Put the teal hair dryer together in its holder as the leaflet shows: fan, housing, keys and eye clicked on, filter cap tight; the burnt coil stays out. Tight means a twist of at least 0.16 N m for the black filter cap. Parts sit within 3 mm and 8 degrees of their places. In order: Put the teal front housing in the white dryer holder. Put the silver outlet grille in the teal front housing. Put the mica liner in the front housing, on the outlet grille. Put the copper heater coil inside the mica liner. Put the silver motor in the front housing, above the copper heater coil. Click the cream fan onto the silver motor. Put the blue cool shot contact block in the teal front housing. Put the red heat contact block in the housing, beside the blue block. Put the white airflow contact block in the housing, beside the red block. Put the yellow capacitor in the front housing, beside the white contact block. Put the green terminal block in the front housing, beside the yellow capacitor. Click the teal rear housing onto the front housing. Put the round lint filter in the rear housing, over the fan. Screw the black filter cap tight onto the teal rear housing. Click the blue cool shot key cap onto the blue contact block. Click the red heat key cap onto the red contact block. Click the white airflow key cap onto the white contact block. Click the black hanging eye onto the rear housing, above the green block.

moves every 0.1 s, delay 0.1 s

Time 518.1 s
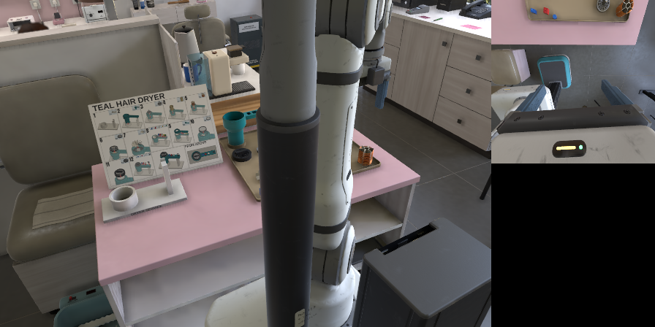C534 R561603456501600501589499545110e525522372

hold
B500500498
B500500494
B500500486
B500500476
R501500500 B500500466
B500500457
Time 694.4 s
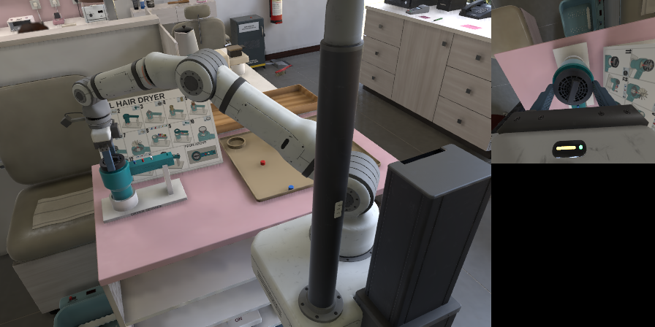C534 R385647483498600500484500599074e469569446

R501502500500556498500
R501502500500556499500
R501502500500555499500
R501502499500555499500
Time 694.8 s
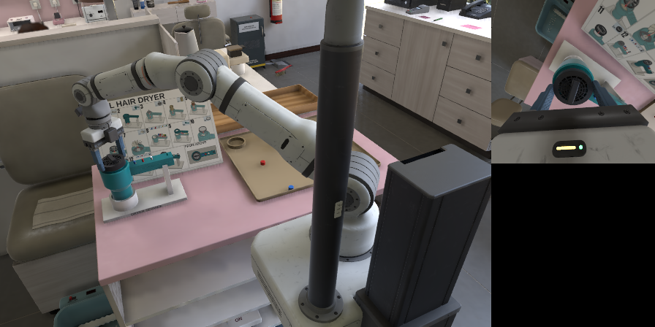C534 R385647483499600500558501581074e469569446

R501502499500556499500
R501502499500556499500
R501502499500556499500
R501502499500556499500
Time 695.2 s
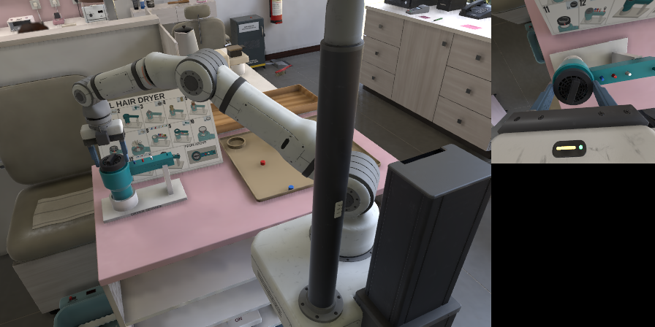C534 R385647483499600500599501516074e469569446

R500502499500556499500
R500502499500555499500
R500502499500555499500
R501502499500556499500
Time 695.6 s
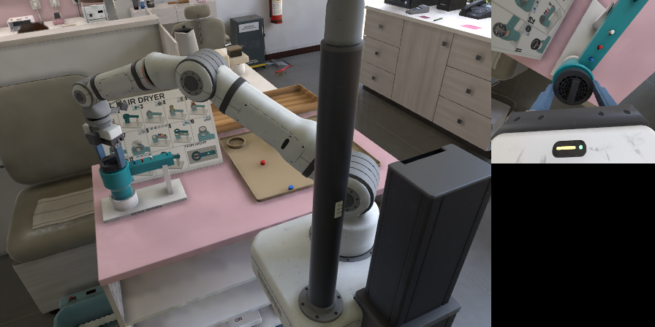C534 R386647483499600501575501434074e469569446

R500502499500556499500
R500502499500556499500
R500502499500556499500
R500502500500552499500
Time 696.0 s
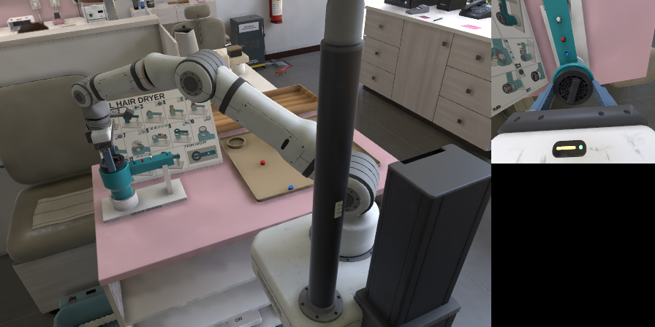C534 R386647483500600501516501401074e469570446

R500502500500534499500
hold
hold
hold
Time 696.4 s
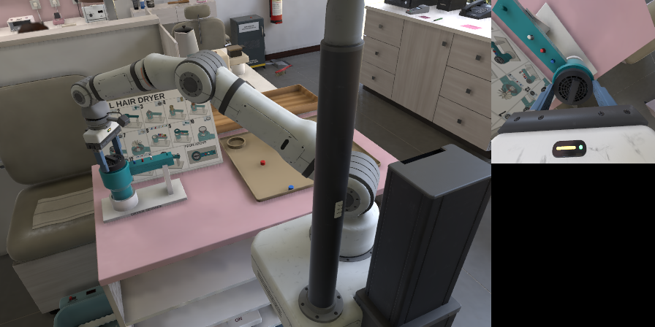C534 R386647483500600501477501403074e468570446

R500502500499500499510
R500502500499500499509
hold
R501502499500500500500
hold
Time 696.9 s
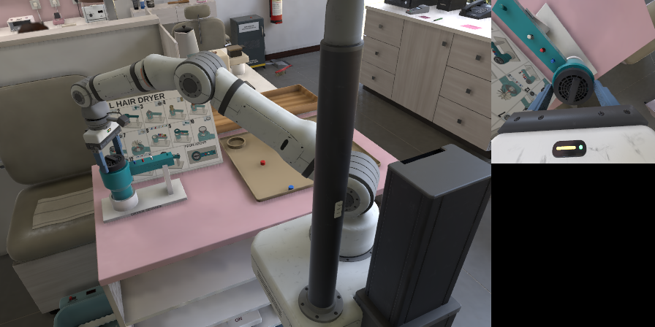C534 R385648483501600500477500403083e468570446

hold
R499499500500489500500
R499499500500469500500
R500499500500453500500
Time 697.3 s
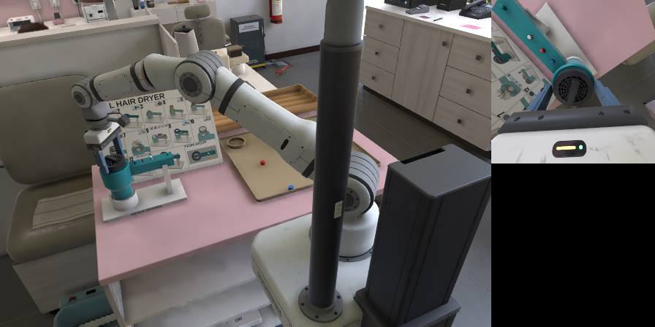C534 R386648483501600501482501402083e468570446

R500500500499448500500
R500500500499447500500
R500500501499447500500
R501499500500447501500
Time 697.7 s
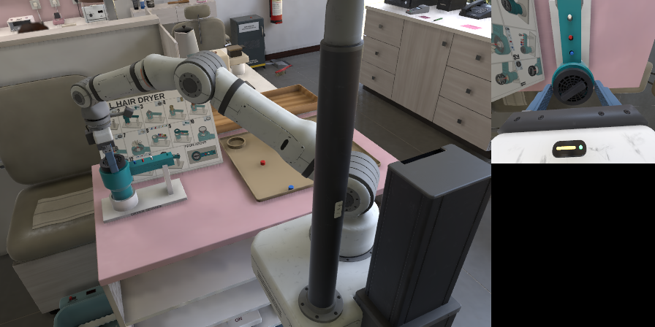C534 R386648483501600501549500413083e468570446

R500499500500447501500
R500499500499447500500
R500500500499447500500
R500500500499447500500
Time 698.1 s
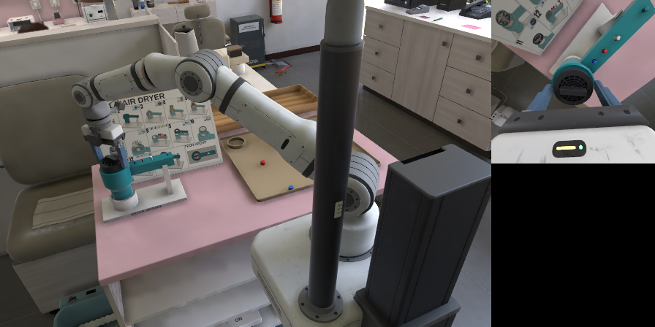C534 R386648483500600501596501471083e469570446

R500499499500447500500
R500499499500447500500
R500499499499447501500
R501499500499447500500
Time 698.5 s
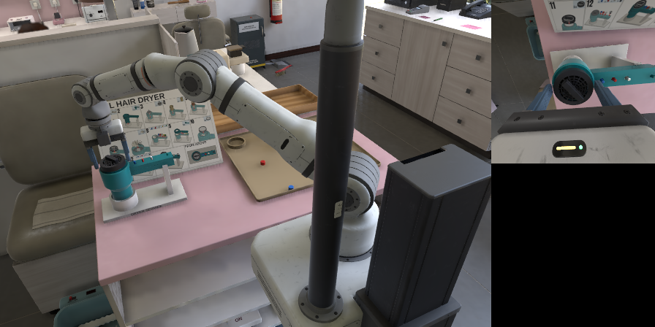C534 R385648483499600501590500544083e469569446

R501499500500447500500
R500500500500447500500
R500500500499447501500
R500500500499455500500
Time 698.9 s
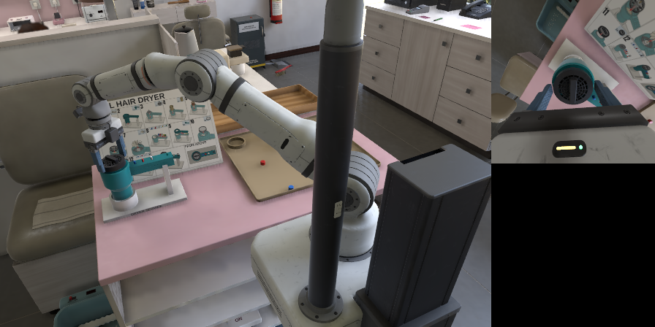C534 R386647483499600500526500597083e469570446

R500500500500470500500
R500500499500484500500
R500499500
hold
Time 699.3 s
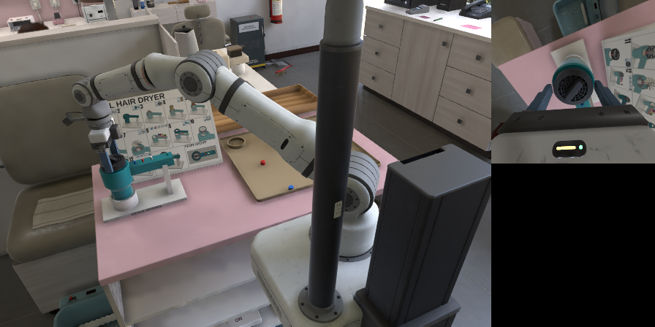C534 R386647483500600499487501599083e469570446

R500500500
R500500499500500500481
R500500500
hold
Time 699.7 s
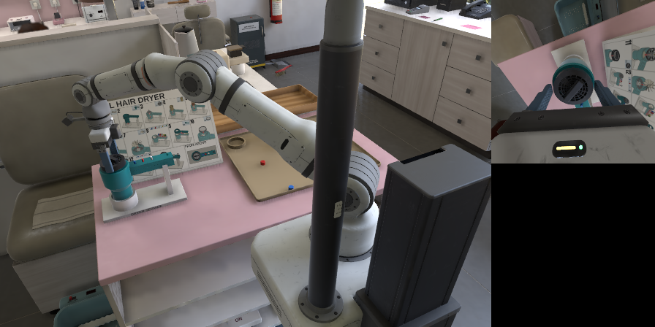C534 R386647483500600499487501599080e469570446

hold
R500500500501512500500
R500501500501533500500
R500501500501548500500
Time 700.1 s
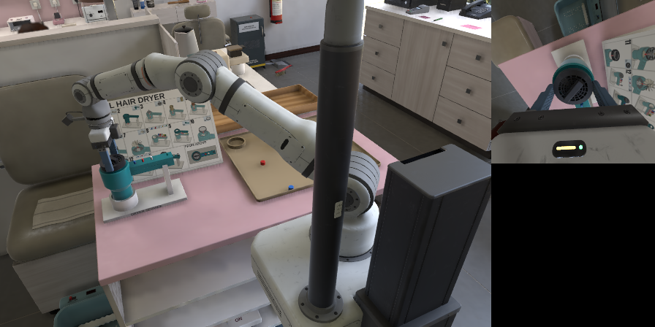C534 R386647483499600499499501600074e469570446

R500501500501554499500
R500501500501555499500
R501502500501555499500
R501502500501554499500
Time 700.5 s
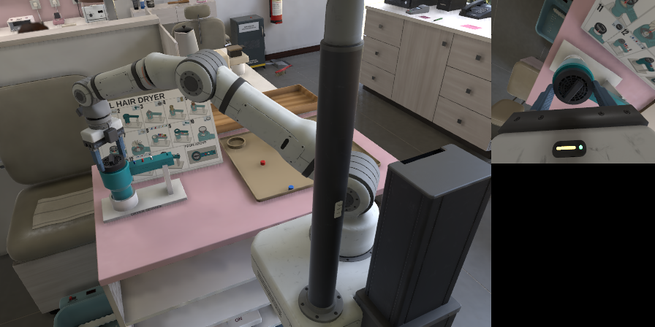C534 R385647483499600499568501573074e469569446

R501502500501554499500
R501502500501555498500
R501502500501555498500
R501502500500555498500
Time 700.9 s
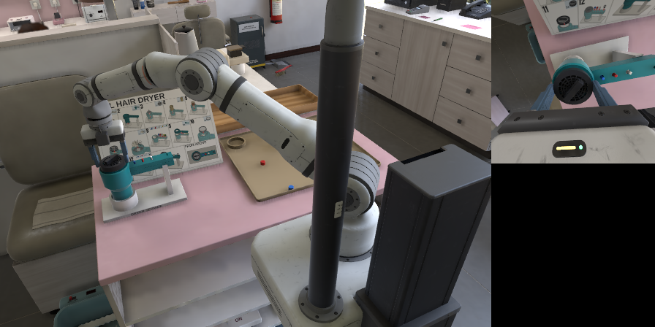C534 R385647483498600500600502504074e469569446

R501502500500554498500
R501502500500554498500
R501502500500555498500
R501503499500555498500
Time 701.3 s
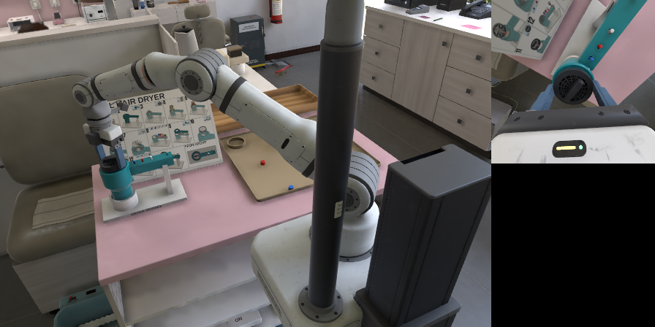C534 R385648483498600501581502441074e469569446

R501503499499555498500
R501503499499555498500
R501503499499555499500
R501503499499543499500
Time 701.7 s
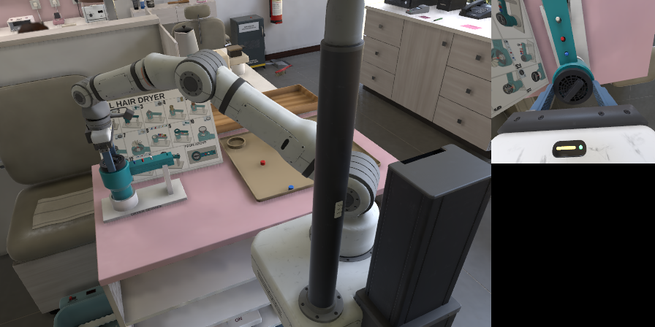C534 R386648483500600501505501400074e469570446

R501502499499522499500
hold
hold
R500500500500500500500
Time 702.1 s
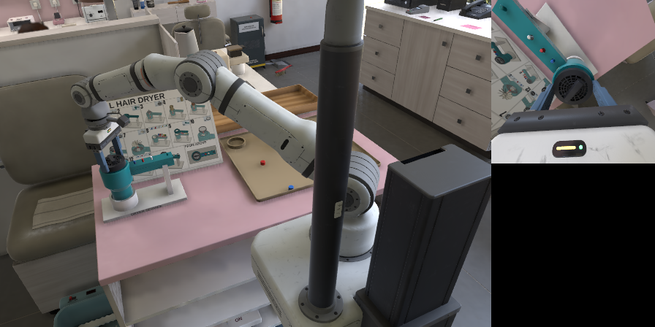C534 R386648483500600502476502403074e468570446

hold
hold
hold
R500500500500500500510
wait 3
R500500500500498500500
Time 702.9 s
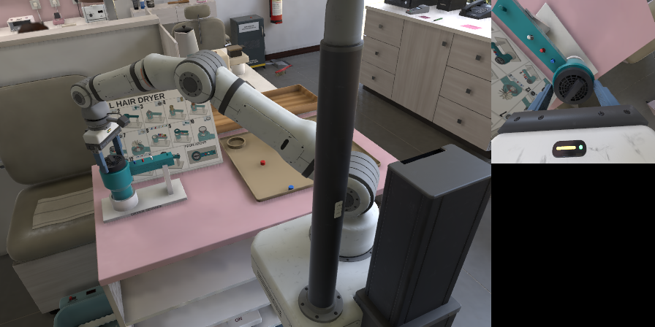C534 R386648483500600502476502403084e468570446

R500500500499483500500
R500501499498463500500
R501501500499450500500
R501501500500447500500
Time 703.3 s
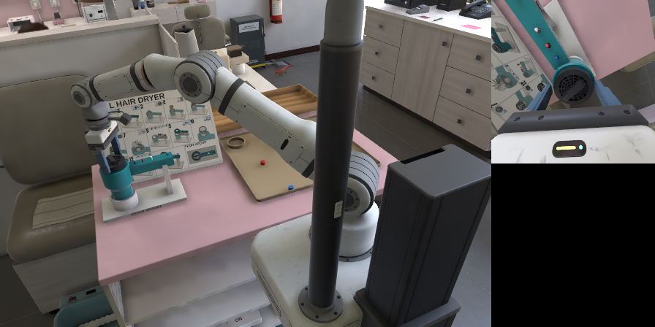C534 R386648483500600501501501400084e468570446

R500499500500447500500
R500499499499447500500
R500500499499447500500
R500500500499447500500
